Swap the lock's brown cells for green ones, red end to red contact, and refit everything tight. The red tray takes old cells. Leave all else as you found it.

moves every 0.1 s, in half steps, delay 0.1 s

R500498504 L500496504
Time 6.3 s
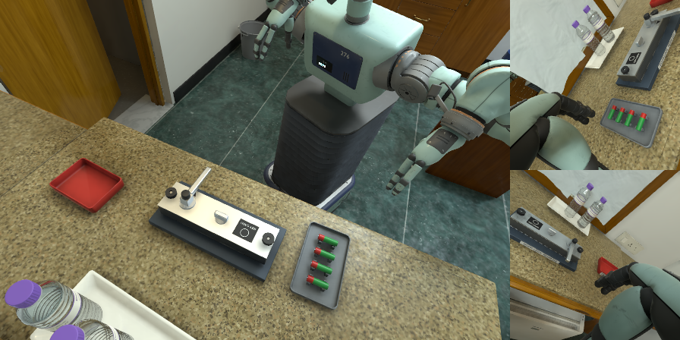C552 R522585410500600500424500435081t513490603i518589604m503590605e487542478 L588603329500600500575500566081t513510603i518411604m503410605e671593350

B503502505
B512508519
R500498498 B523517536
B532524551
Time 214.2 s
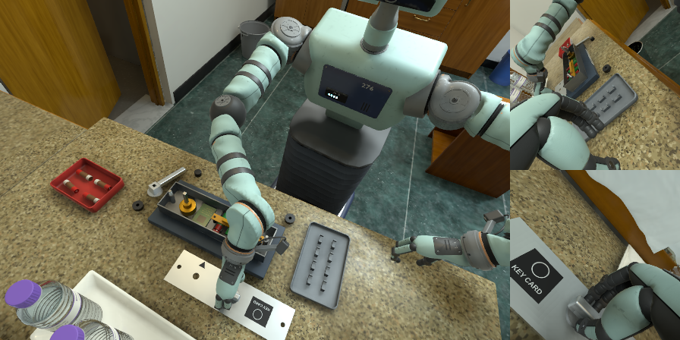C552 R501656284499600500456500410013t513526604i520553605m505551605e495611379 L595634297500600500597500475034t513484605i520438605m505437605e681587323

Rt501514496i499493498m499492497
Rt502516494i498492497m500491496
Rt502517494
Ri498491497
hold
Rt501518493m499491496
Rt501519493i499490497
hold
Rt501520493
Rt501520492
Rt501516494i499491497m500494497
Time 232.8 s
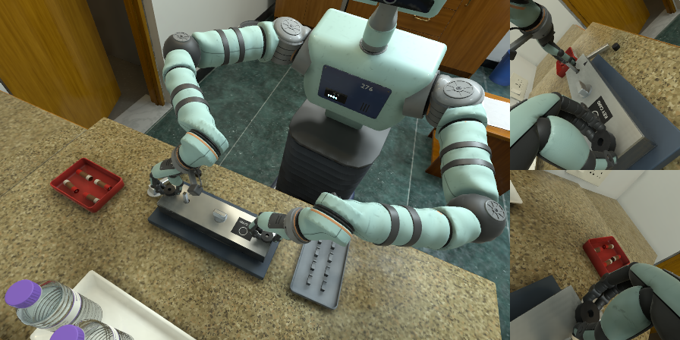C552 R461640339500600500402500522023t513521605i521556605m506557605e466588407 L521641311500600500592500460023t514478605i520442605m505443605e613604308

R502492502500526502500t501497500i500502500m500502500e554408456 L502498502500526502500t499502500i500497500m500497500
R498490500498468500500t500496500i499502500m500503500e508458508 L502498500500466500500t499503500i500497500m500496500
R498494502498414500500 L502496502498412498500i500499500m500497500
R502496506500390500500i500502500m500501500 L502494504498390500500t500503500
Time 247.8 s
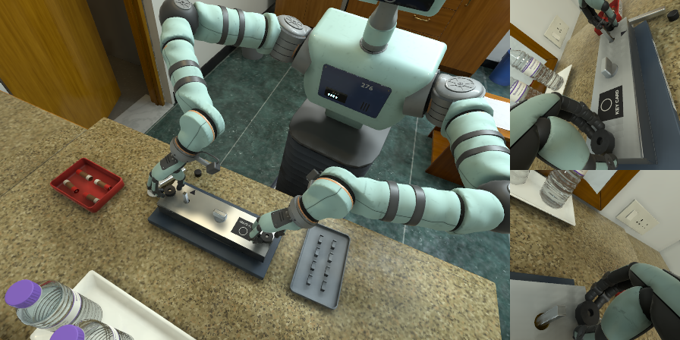C552 R462641339500600500411500454028t511519604i520560605m506560605e463574420 L521641311501600500596499528029t513480604i520438605m505439604e617590307

R500498502500388500500 L500496502500388500500
R500496502498392500500t501498500 L500496502500392500500t500502500
R498496500498398500500t501499500 L502496502498398500500
R498496500500402498500t501505500i500497500m500496500e492550494 L502496502498400498500t500496501i500505500m500504500
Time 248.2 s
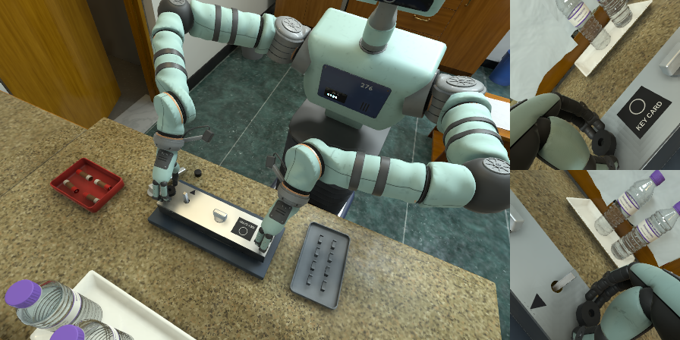C552 R462641340499600501476501403031t512518604i520561605m506561605e459579434 L521641311499600501542499591031t513482604i520438605m505439605e602582312

R500496500500398498500t500505500i500496500 L502496500500396498500m500505500
R502498500498410498500 L502496502500410500500t500496500i500505500m500505500
R504496498496450498500t500503500i500496500m500497500 L502494504500452500500i500501500m500501500
R506496500i499500500m499500500 L504494502500486500500t501494498i499501499m500501499
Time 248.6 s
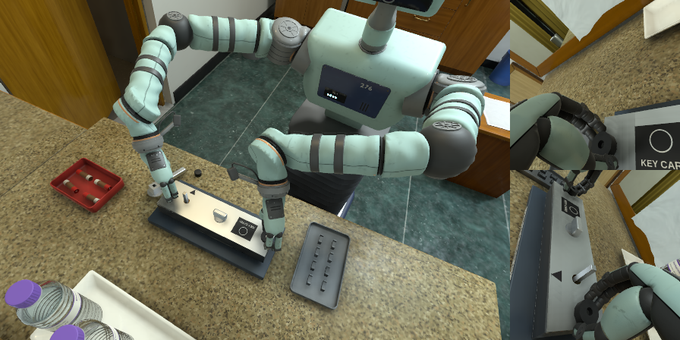C552 R461641339500600500547500412025t513521604i520559605m506558605e458589431 L521641311499600500470500595025t512481605i520443605m505443605e585575324

Rt500506499i499499500m500499500 Lt501490498i499503499m500503498
Rt501511497i499497499m500497499 Lt501491498
Lt501491498
R504496500500502500500t501511497i500495499m500495498 L504496502500502500500t501491498i500503499
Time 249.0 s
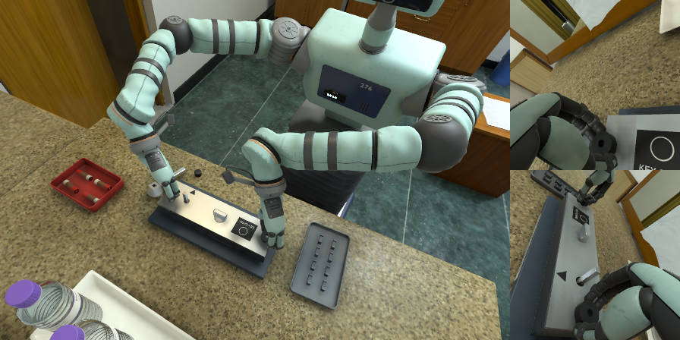C552 R461641339500600499553499415023t512522604i520558605m505557605e458590430 L521641311499600500464500593023t512479604i520444605m505444605e584575325

R504496500502538502500 L504498500500536498500t501489498i500505499m500505499
R502496500504582502500m500495499 L504498500500582498500
R504496500500598500500 L504496500502600500500t500490498
R504496500498598500500 L504498500502600502500m500504499
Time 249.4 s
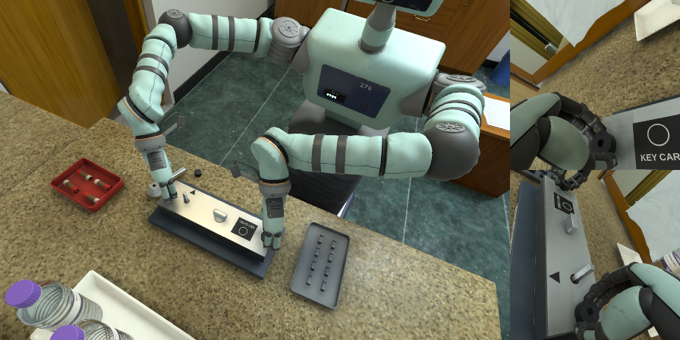C552 R461641340500600501515501401021t512523604i520557605m505557605e459583434 L521641311501600500504500600022t513478604i520443605m505444605e595579316

R504496500498600500500 L502498500500600502500
R504496500500606500500 L502498502500606500500
R502496500500612500500e514480434 L504498502500612500500
R502496500500614502500 L504498502502614500500
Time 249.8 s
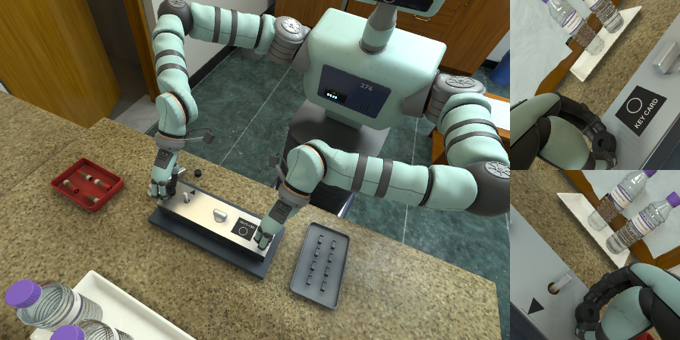C552 R461641340501600501450501414021t511523604i520557605m505557605e460579432 L521641311501600500566500575022t513478604i520443605m505444605e608586309

R502496500502616502500t504510497 L504498502502616500500
R502496500502618502500 L502498500502618502500
R502496500502616502500t502506499i499498500m500497499 L502498500502616502500t500495499i499504499m500504499
R502498500502614502500t500501500i500499500m500499500 L502496502502612502500t500499500i500501500m500501500
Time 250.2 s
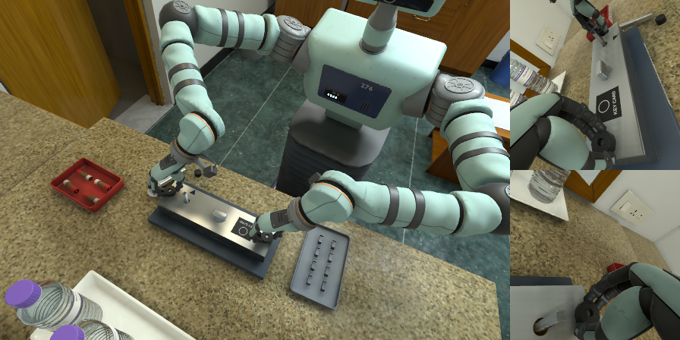C552 R461641339501600499401501484021t512522604i520556605m505556605e466574413 L521641311501600499600499497022t512477604i520442605m505443605e617595306

R502496500502576502500t499500500i500501500m500501500e553476426 L502496504502576502500t500501500i500499500m500499500
R502496502502488500500t500499500i500502500m500502500 L502498504502490502500t500502500i500499500m500499500
R502494504502420500500t500499500i500503500m500503500 L502496502500418500500t500502500i500498500m500498500
R502494504500396500500t500498500i500504500m500503500 L502494504500394500500t500503500i500498500m500497500
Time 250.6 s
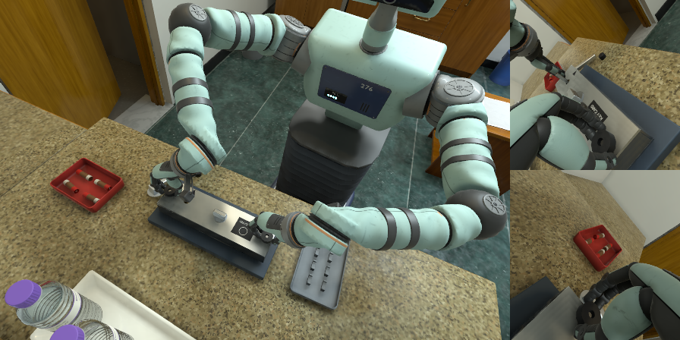C552 R461641339500600500404500527024t511521604i520557605m505558605e473570403 L521641310500600500589500455025t513479605i520441605m505441606e613600308

R502496502500390500500t500497500i500502500m500503500 L502496504500390500500t500503500i500497500m500497500
R500498502500388500500i500501500 L502498504500390500500t500503500
R498498502500388500500t501498500i500501500 L500498502500388502500i500499500
R500498502500388500500e481516567 L500496502500388502500t500502500
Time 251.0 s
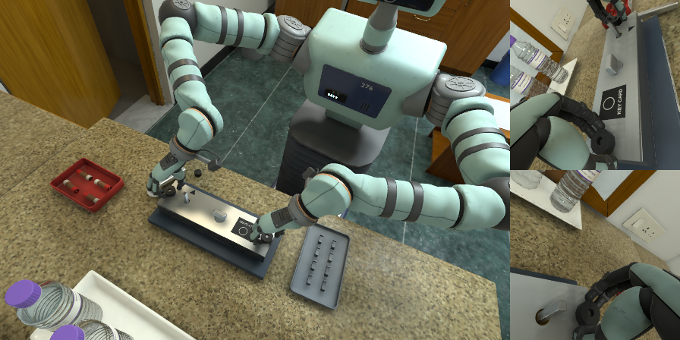C552 R462641339500600500415500448030t511518604i520560605m505561605e463575422 L521641311501600500594499535031t512481605i520438606m505438606e616588307

R500496502500390500500t501499500 L500494502500390500500i500501500
R500496502500396498500 L502496500498396500500
R500496500498400498500t501500500e492540512 L502498502498400500500t500499500i500501500m500502500
R498496498498400500500t501505500i500496500m500495500e490564490 L502496502500398500500t500495500i500506500m500506500
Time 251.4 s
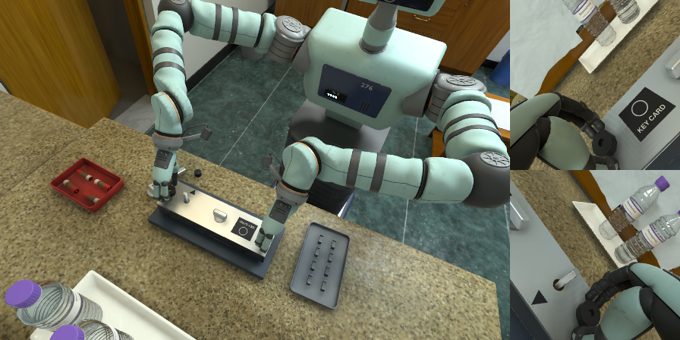C552 R462641340500600502482502402032t512517604i520561605m505562605e460578434 L521641311500600500537500593033t512483605i520438606m505438606e601580313

R500496500500396498500 L502496502500394498500
R502498500498450498500t500504500i500496500m500495500 L502498502500450498500t500495500m500505500
R502496498498538500500t499500500i499500500m500499500 L502494502500538498500t501497499i499501499m500501499
R506494502500590502500t500504499i499499500m500499499 L508496502500588500500t501493498i499502499m500502498
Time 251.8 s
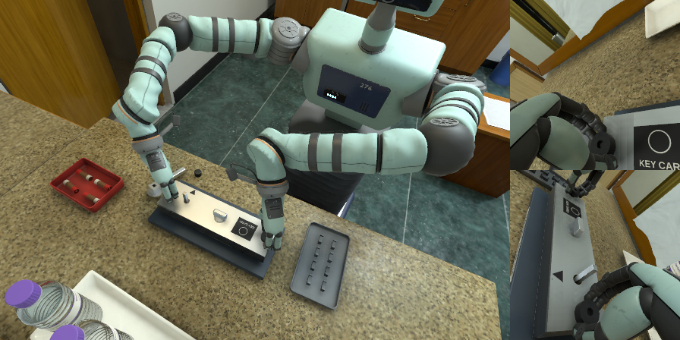C552 R461642339500600500542500409024t513521604i520558605m505558605e458588432 L520641311500600500476500597024t512480605i520444606m505443606e586575323

R508492502498598502500t501508498i499496499m500497498 L508496502500600500500t501491498i499503499m500503498
R506494500498598500500t501509498 L504496502500602500500t499491498m500504499
R504496500500604498500t502509498i500495499m500494498 L500498502502604500500i499505499m500503499
R502496500500610500500e512482440 L502498502502610500500t499491498i499507498m500505499
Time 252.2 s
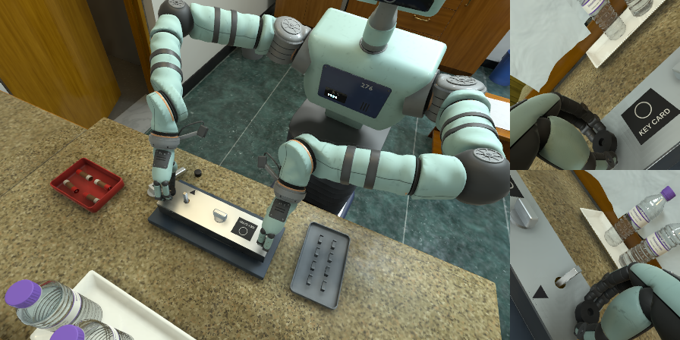C552 R461641340500600501472501404023t512523604i520558605m505558605e459580434 L521641311500600499546500589022t514478604i520442605m505444605e603582312

R502496498500614502500 L504498500500614500500
R502496498500616502500 L504498500500616500500
R502496500500616502500 L502498500502614500500t500492498
R502496500502612502500t502508498i499498499m500497499 L502498500502610500500t500494499i500505499m500504499
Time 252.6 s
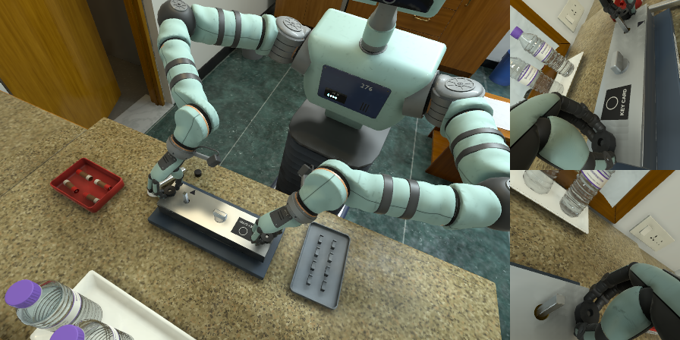C552 R461641339501600500409501458022t512522604i520557605m506556604e463576420 L521641311501600499597499523021t513477604i520442605m505443605e617591306

R502496500502610502500t501503500i500499500m500499500 L502496502502608502500t500498500i500502500m500501500
R502496500502594500500t500500499i500501500m500501500e561472412 L502496504504594502500t500501500i500499500m500499500
R502496500502518500500t500499500i500502500m500502500 L502498504502518500500i499499500m500499500
R502494502502434502500t501499500i500503500m500502500 L502498504500434500500t500502500i500498500m500498500
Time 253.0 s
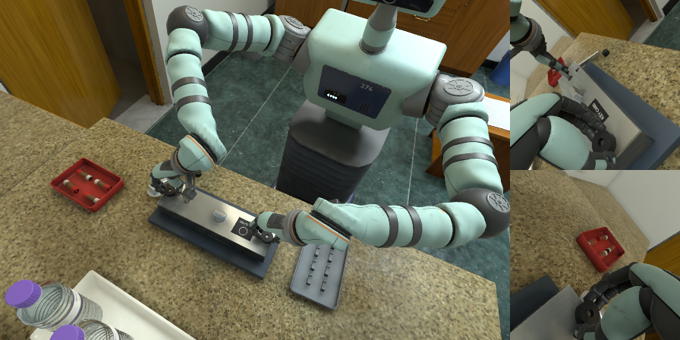C552 R461641339500600499407501536024t511521604i520557605m506557605e474571401 L521641311500600500585500447023t513478604i520441605m505443606e611600308

R504496506500398500500t500498500i500503500m500502500 L504496504500396500500t500502500i500498500m500497500
R502496504500390500500t500498500m500502500 L502494504500390500500t500503500i500497500
R500496502500390500500 L500496504500392500500m500498500
R500498500500390500500i500501500m500501500 L500498502500390502500t500502500i500499500
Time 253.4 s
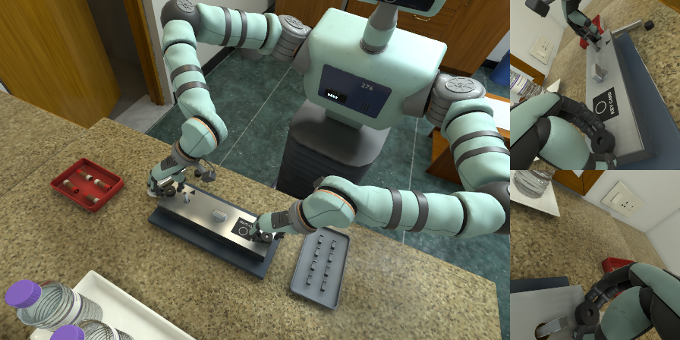C552 R462641339500600500404500473029t512519604i520560605m506560605e465573415 L521641311501600499600499509028t513480604i520439605m505439606e617591306

R500498502500390500500t501499500m500501500e479516571 L500498500500390502500t500502500i500501500
R500496502500392500500i500501500 L500496500500392502500
R502496502500396498500m500501500 L502496502500396500500
R500496502498400498500 L502496502498400500500t500501500
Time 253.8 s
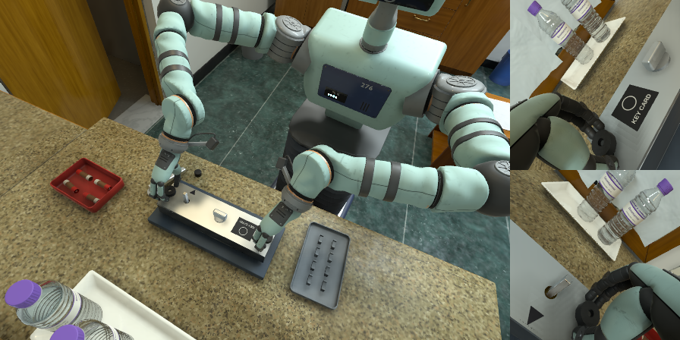C552 R462641339499600501456501410031t512518604i520561605m506561605e460577431 L521641311500600501560500580031t513482604i520438605m505438606e607582310

R498496500498402500500t500503500i500497500m500497500e490556500 L502496502498400498500t500497500i500504500m500505500
R498496498500398500500t500504500i500496500m500496500 L502496502500396498500t500496500i500505500m500506500
R502498500498406498500m500496500 L502496502500406500500t500496500i500505500
R506494498496446498500t500503500i500501500m500496500 L504494502500446500500t500501500i500501500m500501499
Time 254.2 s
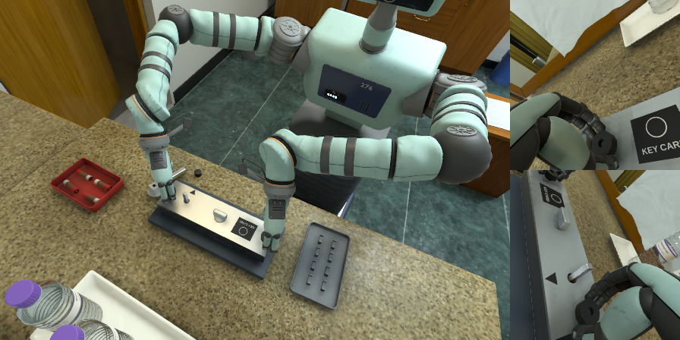C552 R461641340499600501531502405027t512520604i520559605m506559605e458586433 L521641311499600500487500599027t513481604i520441605m505442606e589575321

Rt500501500i500499500m499500500 Lt501496499i500501499m500502499
R506494502500498500500t501505499i500498499m500499499 Lt501492498i500503499m500504498
R504496502t501507498i499496499m500499499 Lt501489498i500504499m500505498
Rt500503500i500499500m500499500
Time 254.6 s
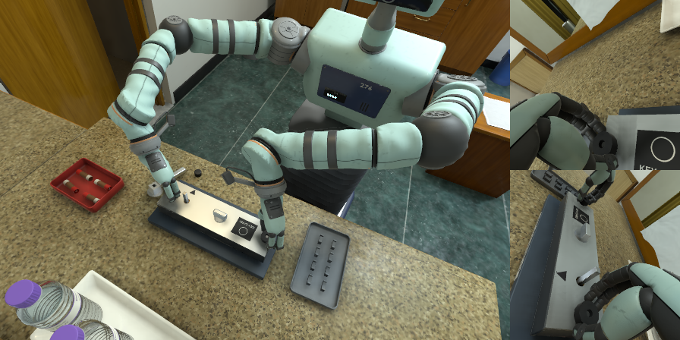C552 R461641339500600499553500415024t513521604i520558605m505557605e458590430 L521641311499600500464500593023t513480604i520444605m505444605e584573326

R502496500500514500500t500504499i500498500m500497499 L502498502500514500500t500490498i499504499m500504499
R502498500502556502500t500505499 L502498500500556500500i499505499m500505499
R502498500502592502500 L504498500500592500500
R504496502500600500500t501506499i499497500 L504498500500600500500
